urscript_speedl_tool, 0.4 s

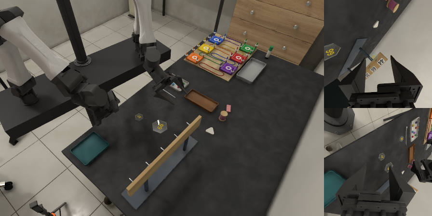R -194 672 583, 50 82 27, 78 -57 27, 63. L 88 653 612, 60 38 -70, 71 -66 25, 69. Camera 1547, 2 76 65, 100 -2 0

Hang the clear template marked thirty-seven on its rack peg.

speedl(in_tool([-0.008, 0.037, 0.056, 0.21, -0.34, -0.63]), a=5) # right
rq_move(51) # right
speedl(in_tool([0.117, 0.102, -0.053, -0.10, 0.32, -0.62]), a=5) # left
rq_move(21) # left
